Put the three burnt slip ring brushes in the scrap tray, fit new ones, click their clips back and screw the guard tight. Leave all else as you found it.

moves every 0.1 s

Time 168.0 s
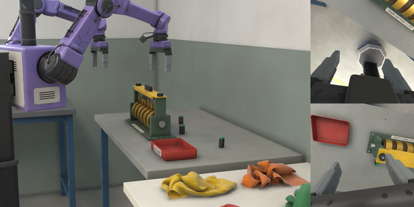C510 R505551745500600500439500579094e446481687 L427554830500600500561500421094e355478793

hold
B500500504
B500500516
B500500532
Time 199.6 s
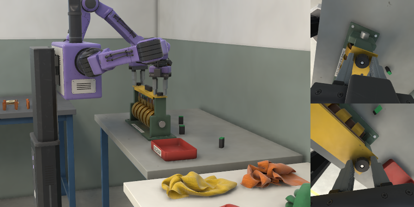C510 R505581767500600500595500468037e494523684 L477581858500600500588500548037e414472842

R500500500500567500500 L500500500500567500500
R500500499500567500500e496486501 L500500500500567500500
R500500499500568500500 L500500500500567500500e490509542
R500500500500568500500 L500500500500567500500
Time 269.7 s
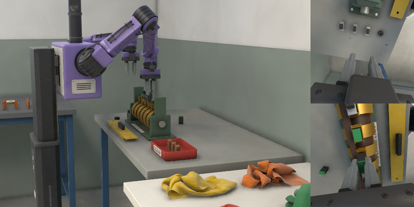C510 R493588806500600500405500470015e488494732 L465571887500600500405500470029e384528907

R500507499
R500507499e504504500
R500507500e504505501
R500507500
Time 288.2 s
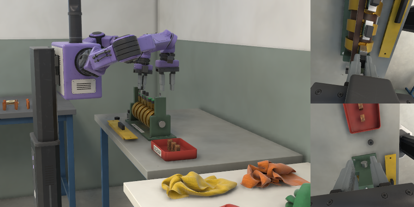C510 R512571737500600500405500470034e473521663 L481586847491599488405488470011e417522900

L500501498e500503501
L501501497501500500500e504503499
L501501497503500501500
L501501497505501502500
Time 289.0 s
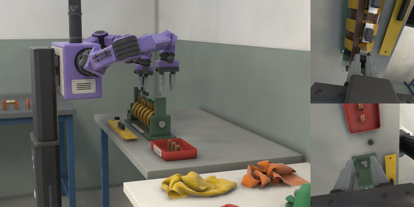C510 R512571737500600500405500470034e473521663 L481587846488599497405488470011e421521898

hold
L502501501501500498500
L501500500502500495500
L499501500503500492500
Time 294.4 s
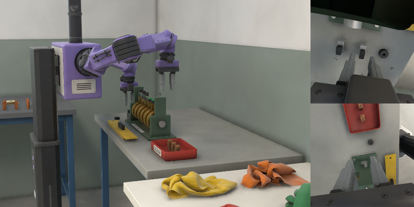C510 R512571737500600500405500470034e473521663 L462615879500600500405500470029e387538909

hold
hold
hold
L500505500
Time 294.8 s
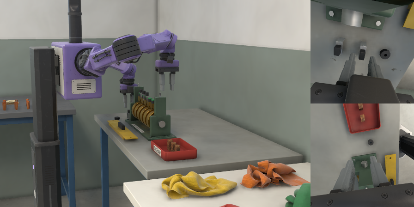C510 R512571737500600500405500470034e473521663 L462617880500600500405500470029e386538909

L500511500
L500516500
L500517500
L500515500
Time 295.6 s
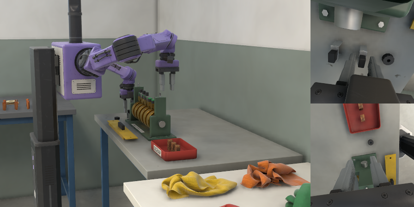C510 R512571737500600500405500470034e473521663 L462624880500600500405500470029e388540909

L500500500500500500470
hold
hold
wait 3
L500492500
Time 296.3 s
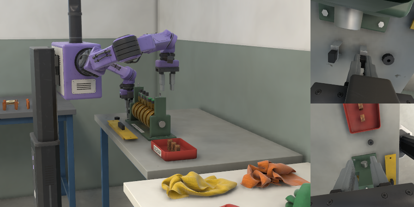C510 R512571737500600500405500470034e473521663 L462624880500600500405500470012e389540909

L500482499
L501467497
L502455494
L505445491500500501500
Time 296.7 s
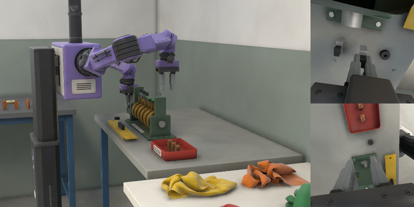C510 R512571737500600500405500470034e473521663 L462614879501600500405501470012e386538909

L506440487
L508437485499500501500
L507437483e510482498
L508437483499500501500e512481498
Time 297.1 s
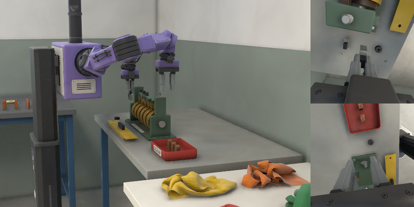C510 R512571737500600500405500470034e473521663 L464596875500600500405500470012e388531908

L508438482499500502500e516478497
L508440482
L509445480499500501500
L511457476498500501500
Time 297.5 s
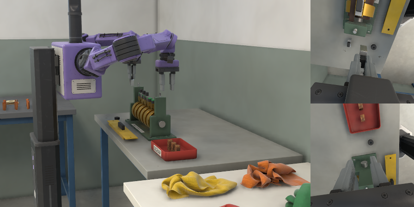C510 R512571737500600500405500470034e473521663 L467574869499600499405498469012e393523906

L513470471498500501500
L518484460498500502500
L523493450497500502500e543481485
L527500442497500502500e550484481
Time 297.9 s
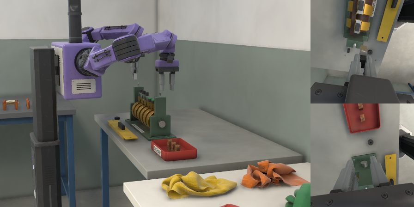C510 R512571737500600500405500470034e473521663 L472564857497600497405496470012e404514902

L528504439496500502500e551488478
L528507439e551490474
L527508440496500501500
L527509440496500501500
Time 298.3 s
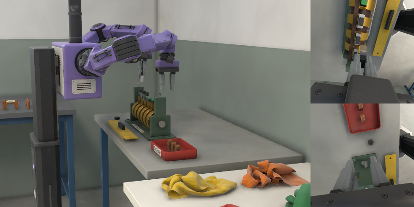C510 R512571737500600500405500470034e473521663 L482565833494600493405492470012e423510893

L527510441496500501500e545498466
L525512445497500501500e542503466
L522515452497500501500
L516524465
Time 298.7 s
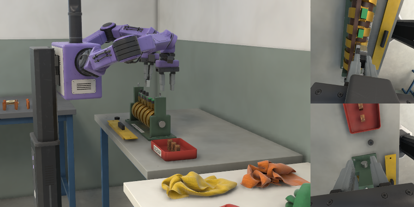C510 R512571737500600500405500470034e473521663 L490568816491599490405489470012e438510880

L511532477498500500500
L506532489
L503525496
L501514499
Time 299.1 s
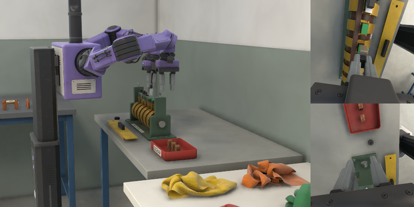C510 R512571737500600500405500470034e473521663 L493578807491599488405488470012e443514876

hold
hold
hold
hold
L500502501e501505502
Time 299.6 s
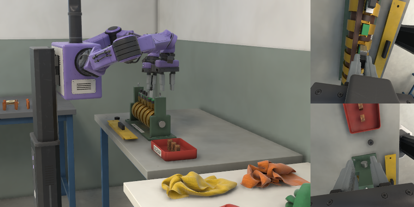C510 R512571737500600500405500470034e473521663 L493581807491599488405488470012e443515876

L500505501
L499507501
L499507501
L499507501
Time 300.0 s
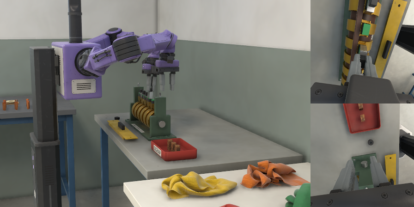C510 R512571737500600500405500470034e473521663 L493583808491599488405488470011e444517877

L500507500
L500507500
L500506500
L500504500
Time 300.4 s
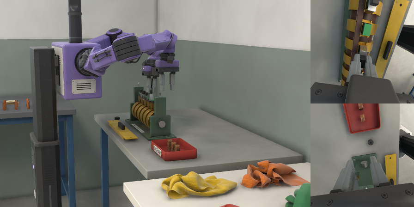C510 R512571737500600500405500470034e473521663 L493585808491599488405488470011e444518877

L500503500
L500501499
L500501498
L501500497502500501500
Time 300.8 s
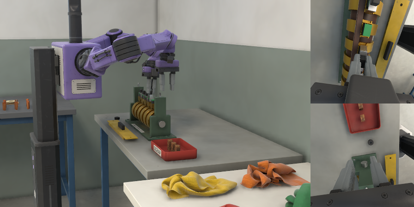C510 R512571737500600500405500470034e473521663 L493586807491599488405488471011e444518877

L501501496504500502500
L501501497506501502500
L501501497506501502500
L500502499504500501500
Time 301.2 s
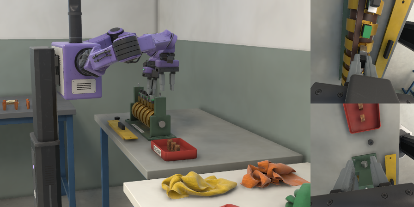C510 R512571737500600500405500470034e473521663 L494586806489599495405487470011e447516872

L500502500
L501502501
L502501502500500499500
L501500501501500497500
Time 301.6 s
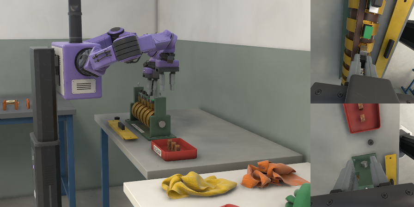C510 R512571737500600500405500470034e473521663 L494587806488599496405488470011e447516871

L500500500502500494500
L498501499503500491500
L498502499503500491500e496497504
L498503500502500494500
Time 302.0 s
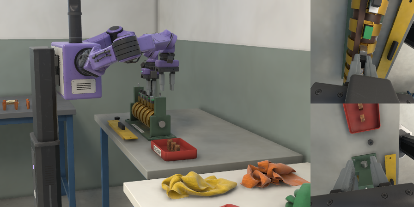C510 R512571737500600500405500470034e473521663 L493587806498600499405497470011e446514872

L498503500
L499504500
L499504500
hold
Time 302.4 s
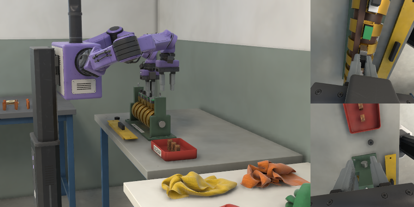C510 R512571737500600500405500470034e473521663 L493589806500600500405500470011e446515873

hold
hold
L500504500
L500507500
L500510500
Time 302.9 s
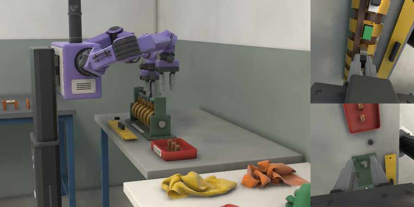C510 R512571737500600500405500470034e473521663 L493589806500600500405500470011e446515873

L500513500
L500514500
L500515500
hold
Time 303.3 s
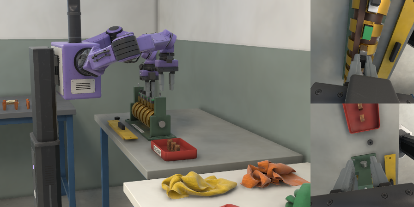C510 R512571737500600500405500470034e473521663 L493589806501600500405501470011e446515873

hold
hold
L500509500
L500505500
L500501500
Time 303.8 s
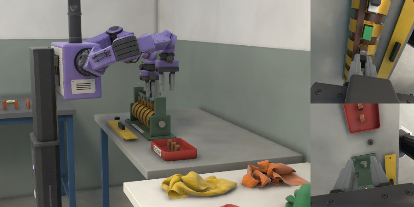C510 R512571737500600500405500470034e473521663 L493589806500600500405500470011e446515873

L500499500
hold
L500498500
hold
hold
L500500500500500500500
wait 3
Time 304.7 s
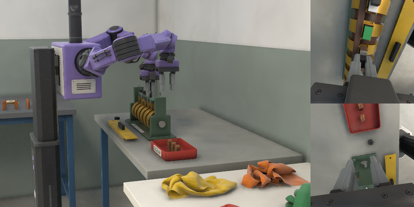C510 R512571737500600500405500470034e473521663 L493589806500600500405500470011e446514873

L500500500500500500518
hold
hold
hold
L499496500
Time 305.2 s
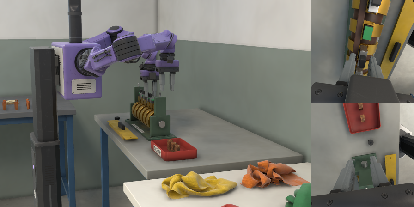C510 R512571737500600500405500470034e473521663 L493589806500600500405500470029e446514873

L499487501
L498478507
L496471519
L492471534e475491525
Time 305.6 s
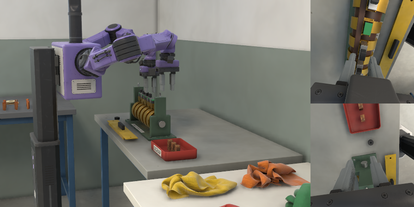C510 R512571737500600500405500470034e473521663 L493583808500600500405500470029e443511874

L488477550e467497535
L485484560e461503540
L484489566e458505539
L484491567e456508536
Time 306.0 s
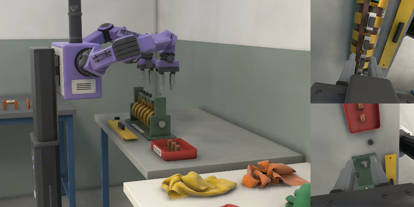C510 R512571737500600500405500470034e473521663 L489576825501600500405500470029e430511888

L484492567e455510533
L484494566e455512529
L484495567e456514525
L485498565e459516521
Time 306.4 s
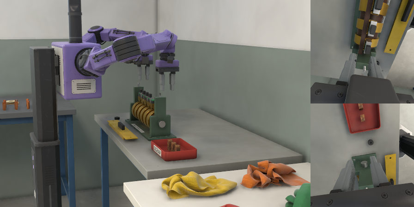C510 R512571737500600500405500470034e473521663 L483573851501600499405500470029e414515899

L486503559
L488511548
L492522534
L495535524
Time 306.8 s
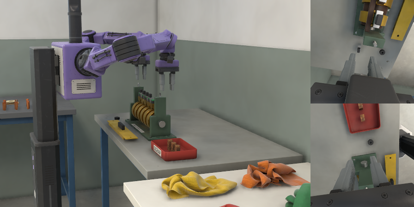C510 R512571737500600500405500470034e473521663 L479576869500600499405500470029e403520904

L496548521
L495558522e492527507
L494563523
L494563522
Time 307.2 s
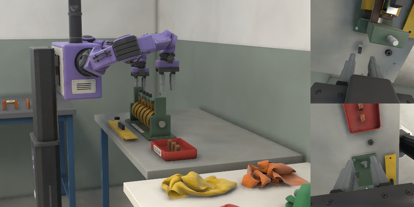C510 R512571737500600500405500470034e473521663 L478595877500600500405500470029e401529907

L495559521
L496551518
L497537513
L498524508
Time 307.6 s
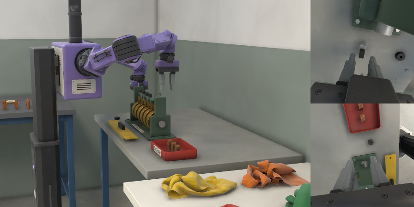C510 R512571737500600500405500470034e473521663 L477612883500600500405500470029e400535907

L499511504
hold
hold
hold
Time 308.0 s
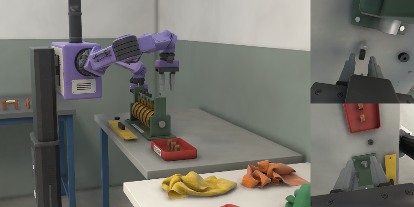C510 R512571737500600500405500470034e473521663 L476617884500600500405500470029e400535907

L500505500
L499511500500499500500
L499516500e503508500
L500517500
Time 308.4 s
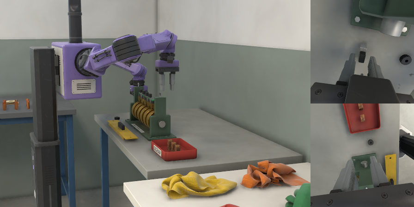C510 R512571737500600500405500470034e473521663 L476619884500600500405500469029e401536907

L500515500
L500511500
hold
L500502500
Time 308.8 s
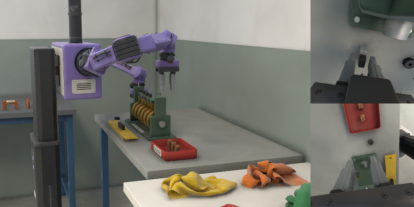C510 R512571737500600500405500470034e473521663 L476624884500600500405500469029e402538907

hold
L500500500500500500470
hold
hold
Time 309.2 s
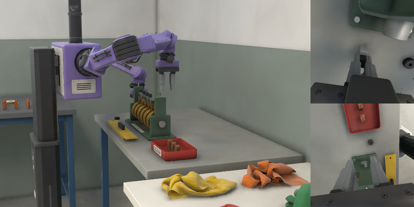C510 R512571737500600500405500470034e473521663 L476624884500600500405500469012e402538907

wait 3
L500492499
L500482499
L501466496
L502453493
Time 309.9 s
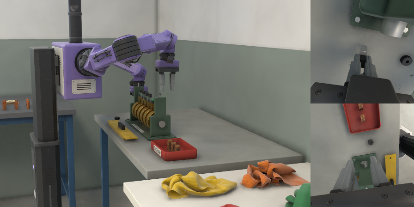C510 R512571737500600500405500470034e473521663 L476619884500600500405500469012e400536907

L503443489
L504438485499500501500e500482498
L504437483e502480497
L504437482e505480496
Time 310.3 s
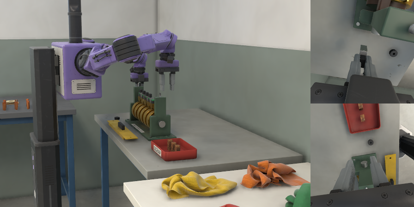C510 R512571737500600500405500470034e473521663 L478598879500600499405500469012e399530907

L504437482499500501500e506477495
L505437481e509475493
L505440480499500501500e510474492
L506445478
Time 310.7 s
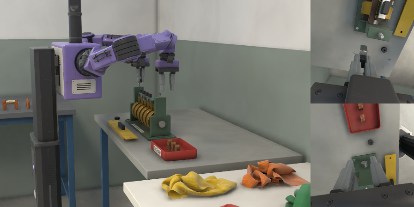C510 R512571737500600500405500470034e473521663 L479576873499600499405499469012e402522905

L507458473499500502500
L509471466
L511485455498500502500
L514494445497500501500e533485483
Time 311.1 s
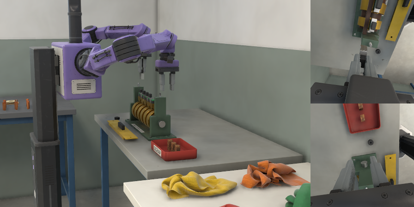C510 R512571737500600500405500470034e473521663 L482564861497600498405497469012e408513900

L516500438497500501500e538488480
L517504435497501501500e541490477
L517506435497501502500e541491474
L516507435e541493471
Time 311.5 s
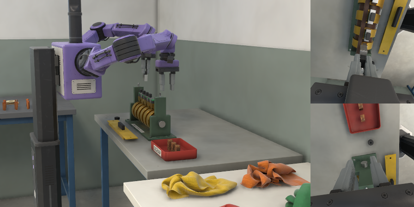C510 R512571737500600500405500470034e473521663 L487564839495600495405494470012e422508892

L516507436497500501500
L516507435496500501500
L516507436496500501500e538499463
L516507437497500501500e536502461
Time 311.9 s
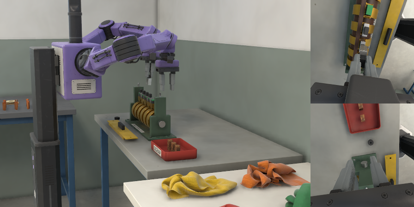C510 R512571737500600500405500470034e473521663 L492567816493599492405491470012e436506879

L515509441497500501500
L514513448497500501500
L510523461
L507531475498500500500
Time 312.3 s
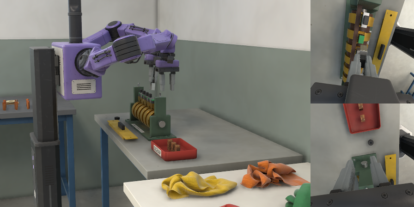C510 R512571737500600500405500470034e473521663 L497571797491599489405488471012e446508866

L504530488e512517494
L502524496
L500514499
hold
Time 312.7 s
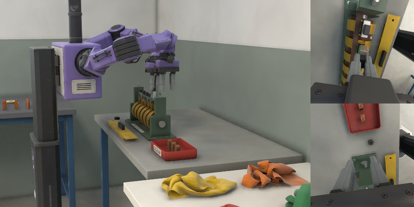C510 R512571737500600500405500470034e473521663 L498580794491599488405488471012e449513864

hold
hold
hold
hold
L500502501
